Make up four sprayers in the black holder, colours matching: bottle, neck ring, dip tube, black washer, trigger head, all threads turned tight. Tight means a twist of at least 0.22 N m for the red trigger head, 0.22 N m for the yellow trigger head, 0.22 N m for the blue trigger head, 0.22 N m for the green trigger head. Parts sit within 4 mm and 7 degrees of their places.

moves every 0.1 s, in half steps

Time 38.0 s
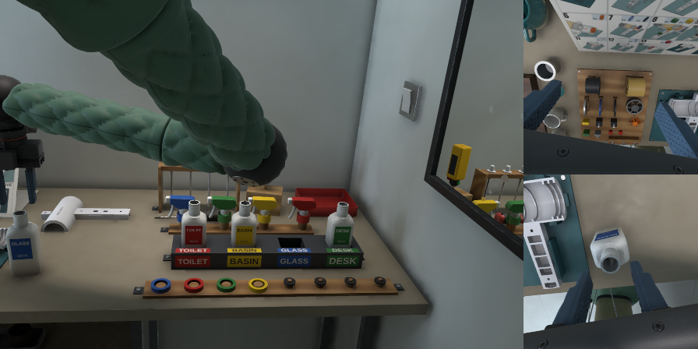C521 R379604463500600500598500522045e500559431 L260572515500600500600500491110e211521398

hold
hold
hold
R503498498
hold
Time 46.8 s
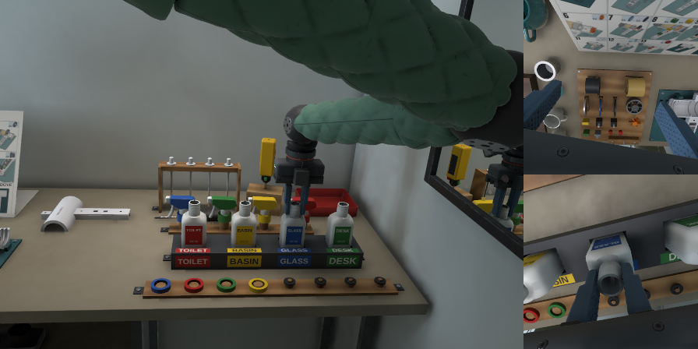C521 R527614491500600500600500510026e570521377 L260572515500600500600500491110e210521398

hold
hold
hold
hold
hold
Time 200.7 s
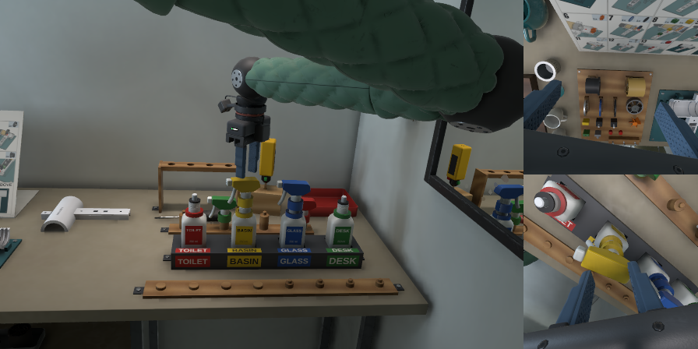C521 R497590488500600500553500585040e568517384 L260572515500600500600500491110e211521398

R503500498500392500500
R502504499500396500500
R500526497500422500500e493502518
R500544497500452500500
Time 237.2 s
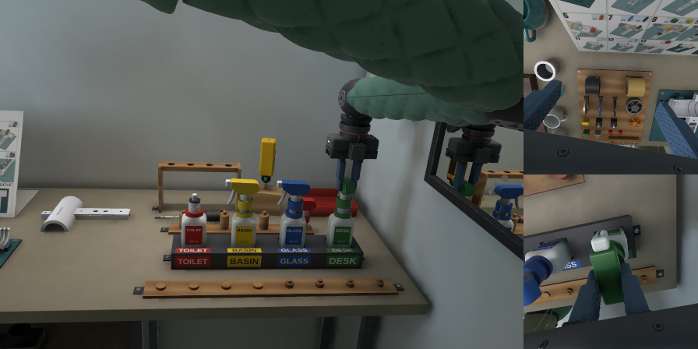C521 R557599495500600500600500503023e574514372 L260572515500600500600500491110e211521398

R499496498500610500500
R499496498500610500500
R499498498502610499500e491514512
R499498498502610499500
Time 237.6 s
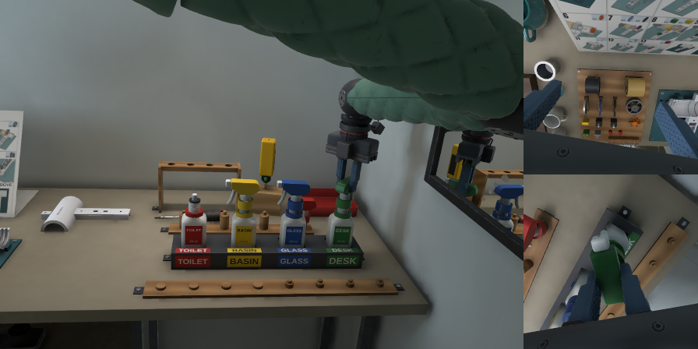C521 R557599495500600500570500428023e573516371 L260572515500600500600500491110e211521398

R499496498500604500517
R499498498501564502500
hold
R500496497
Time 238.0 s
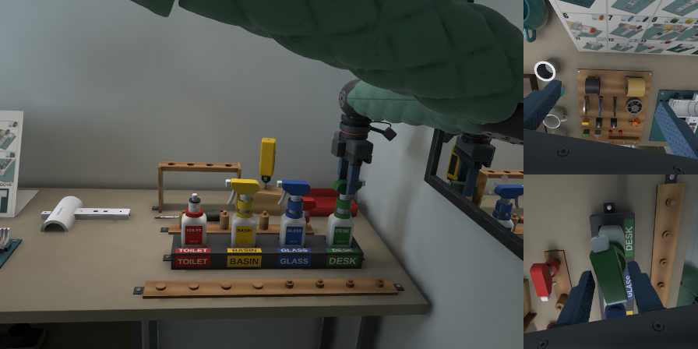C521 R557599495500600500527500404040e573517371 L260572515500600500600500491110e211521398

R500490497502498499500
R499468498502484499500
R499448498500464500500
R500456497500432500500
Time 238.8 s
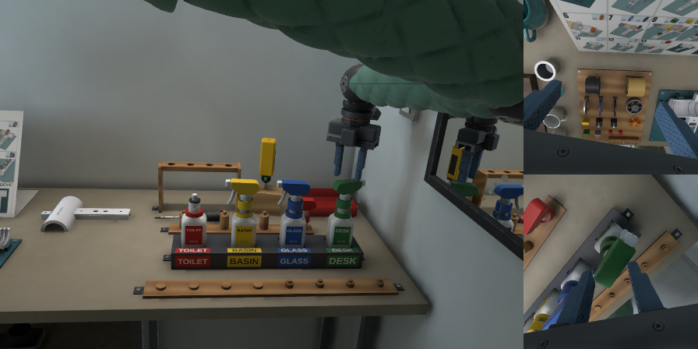C521 R557591495500600500592500460040e575512371 L260572515500600500600500491110e211521398

R500498497500394500500
R500496497500394500500
R500496497500392500500e496496518
R499496498500394500500
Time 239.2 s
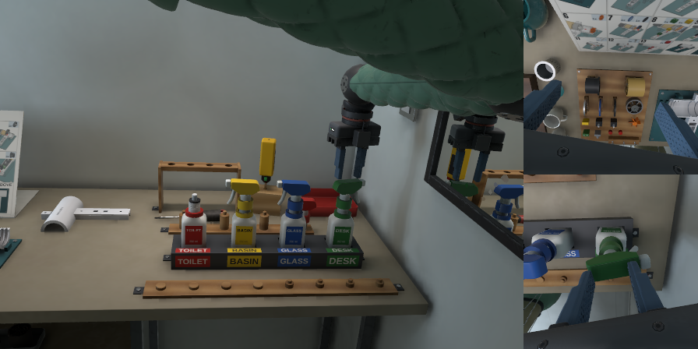C521 R557591495499600500592501539040e575510371 L260572515500600500600500491110e211521398

R499496498502394499500
R499500496502396499500
R500498497500392500500
R500498497500390500500
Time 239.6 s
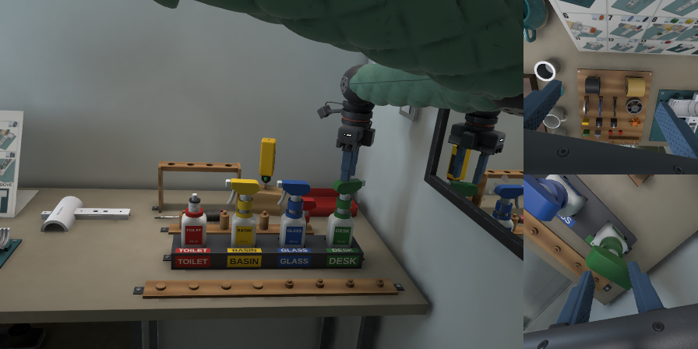C521 R557591495500600500545500589040e575509371 L260572515500600500600500491110e211521398

R499504498500398500500
R499526498500422500500e491510522
R499544498500452500500
R499534498502474499500
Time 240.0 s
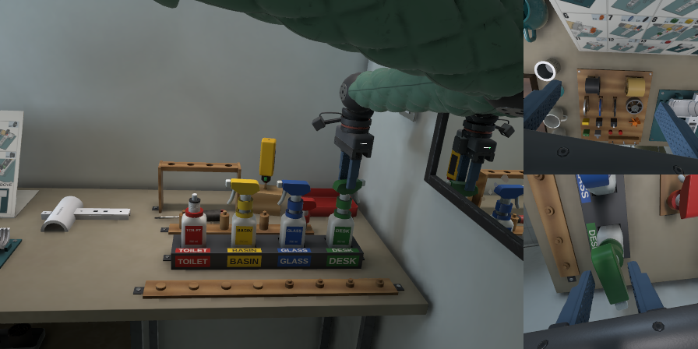C521 R557595495500600499480500598040e575510373 L260572515500600500600500491110e211521398

R500512497502496499460
R500498497500524500500
R499496496500550500500
R498498497500578500500
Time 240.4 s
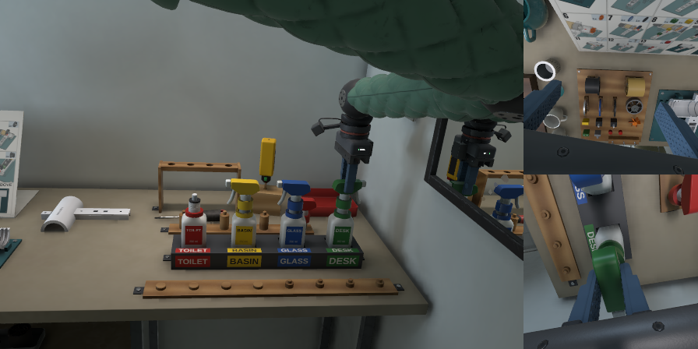C521 R557599495500600500492500600023e574511373 L260572515500600500600500491110e210521398

R499498498500600500500
R499498498500610500500
R499498498501612502500e492514513
R499498498501612502500
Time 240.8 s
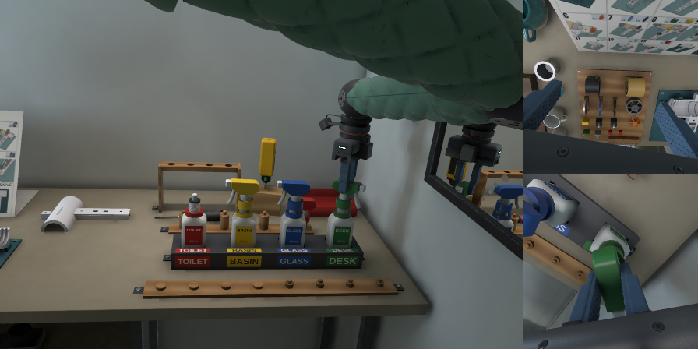C521 R557599495500600500565500576023e574513372 L260572515500600500600500491110e211521398

R499498498501610502500
R499498498501608502500
R499498498501608502500e494510512
R499498498502610499500
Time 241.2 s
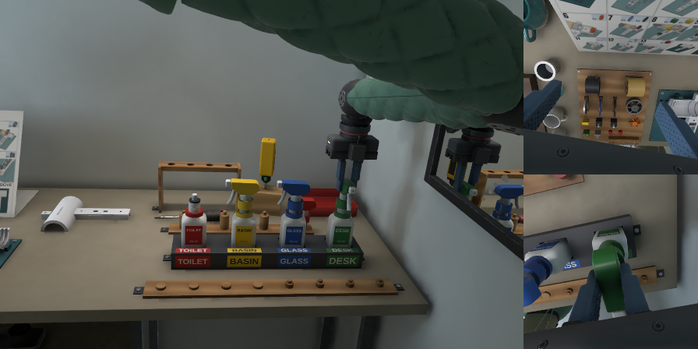C521 R557599495500600499600500503023e574514372 L260572515500600500600500491110e211521398

R499498498502610499500
R499498498503610500500
R499498498503610500500
R500498500503612500500
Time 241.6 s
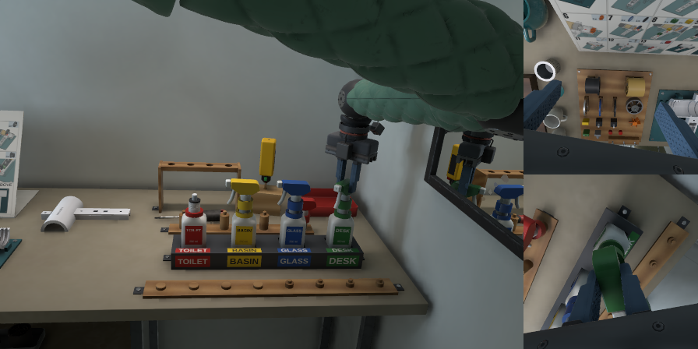C521 R557599495500600500576500435023e573516371 L260572515500600500600500491110e211521398

R500498500503602500517e492514513
R499496498501564502500
R499496498500522500500
hold
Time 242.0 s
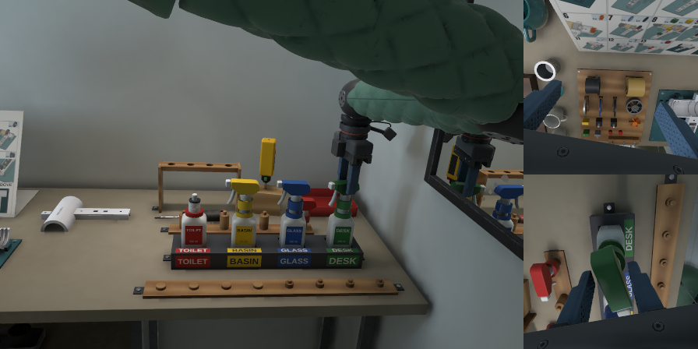C521 R557599495500600499527499404040e573517371 L260572515500600500600500491110e211521398

R499492498502498499500
R500470497503484500500
R500448497500464500500
R500456497500432500500
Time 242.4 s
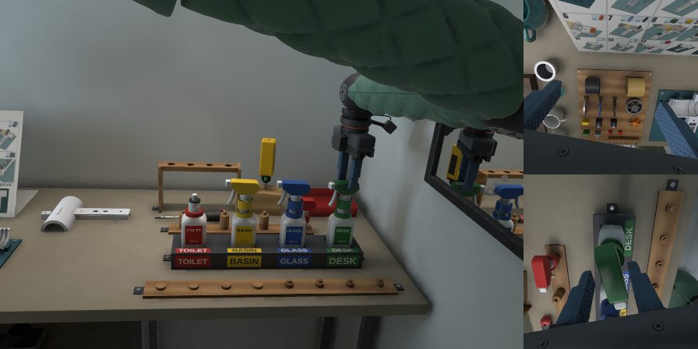C521 R557595495500600500535500406040e574515370 L261572515500600500600500491110e210521398

R498478497500406500500
R500494497500396500500
R502498499500392500500
R500498497500392500500e496498518
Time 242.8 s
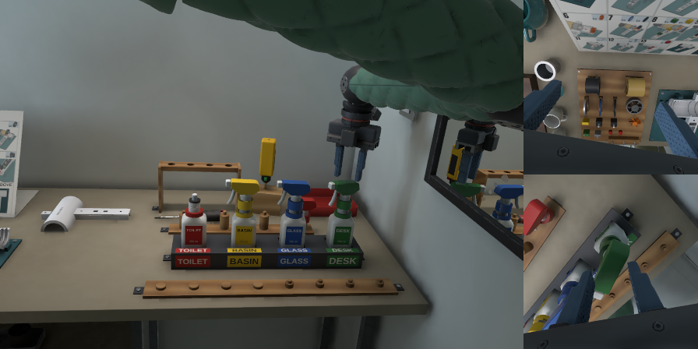C521 R557591495500600500591500459040e575513370 L260572515500600500600500491110e211521398

R499498498500392500500
R499496498500394500500
R498498497500392500500
R499496498500394500500
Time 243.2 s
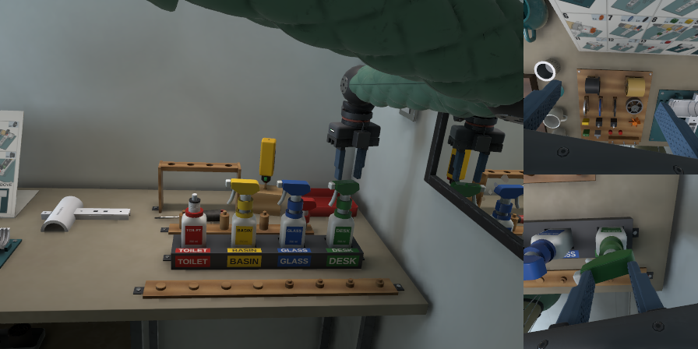C521 R557591495500600500592500539040e575511371 L260572515500600500600500491110e211521398

R499496498500392500500e496498518
R500498497500392500500
R500496497500392500500
R499498496500394500500
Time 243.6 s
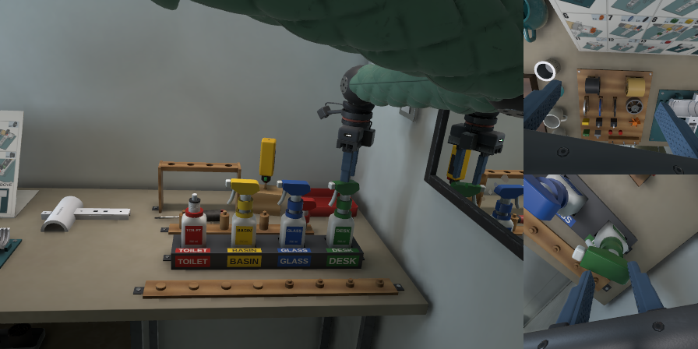C521 R557592495500600499534501594040e575510371 L260572515500600500600500491110e211521398

R499504498502400499500
R499526498502424499500
R500544497500452500500
R500534497500476500500
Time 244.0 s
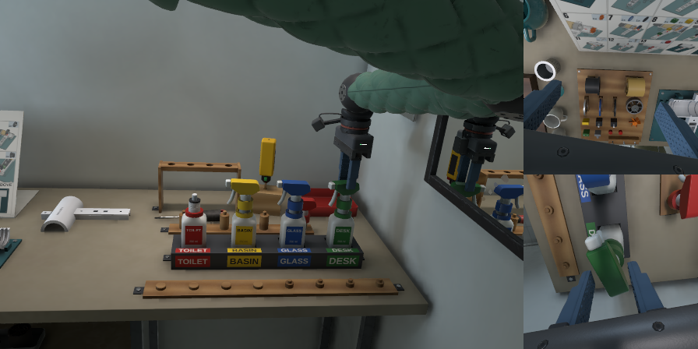C521 R557596495500600500480500598040e575511372 L260572515500600500600500491110e211521398

R499512498500492500500
hold
hold
hold
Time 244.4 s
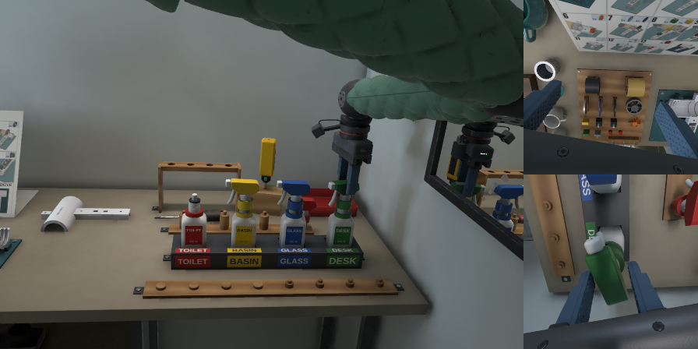C521 R557599495500600500473500596040e574512373 L260572515500600500600500491110e210521398

hold
hold
R500498497
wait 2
R499496496
hold
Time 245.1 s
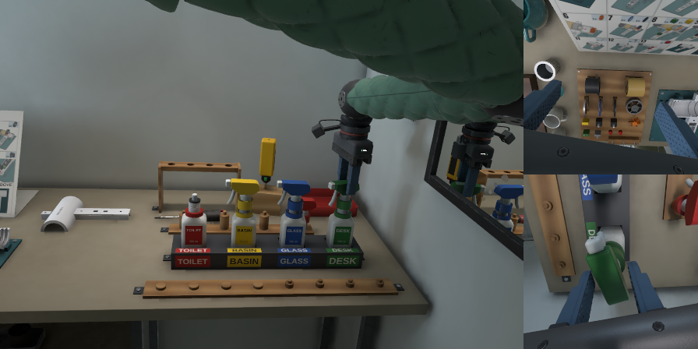C521 R557599494500600500473500596040e574512372 L260572515500600500600500491110e211521398

R500496497500504500460e495502516
R499496498500524500500
R500496500500550500500
R499498498500580500500
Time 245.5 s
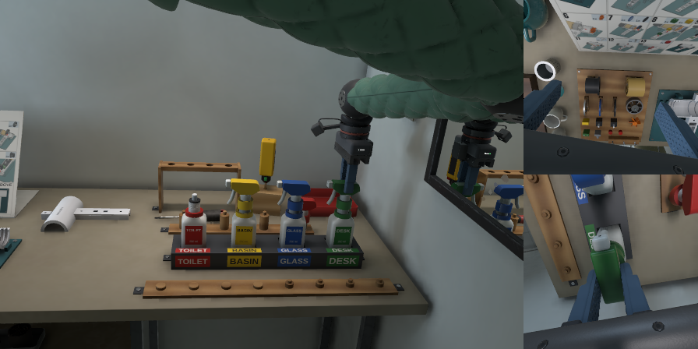C521 R557599494500600500485500599024e574511373 L260572515500600500600500491110e211521398

R500498497500600500500
R500498497500606500500
R500498497500610500500e492512513
R500500497500610500500
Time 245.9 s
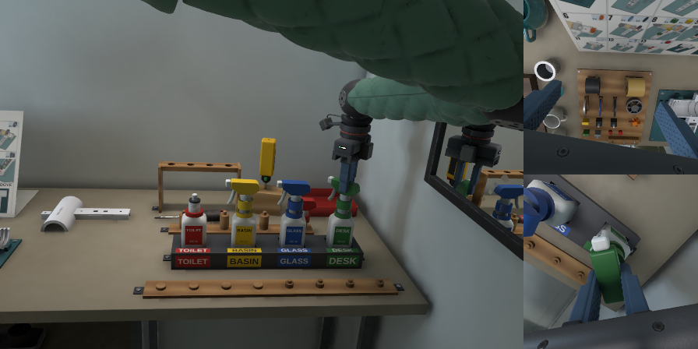C521 R557599495500600500565500576023e574513372 L260572515500600500600500491110e211521398

R500498497500610500500
R498498497500612500500
R499498498500610500500
R500500497500610500500e492512513
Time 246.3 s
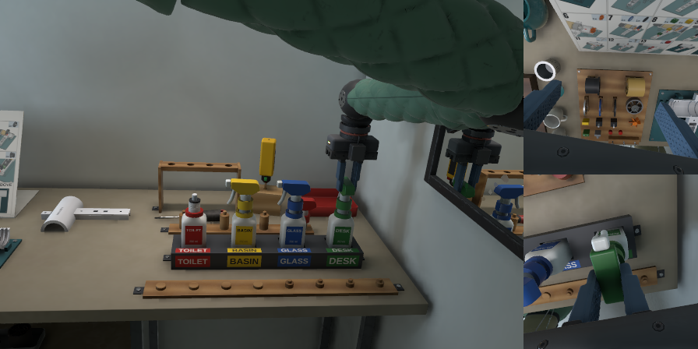C521 R557599495500600500600500503023e574515371 L260572515500600500600500491110e211521398

R500498497500610500500
R500498497500610500500
R499498498500610500500
R499498498500612500500
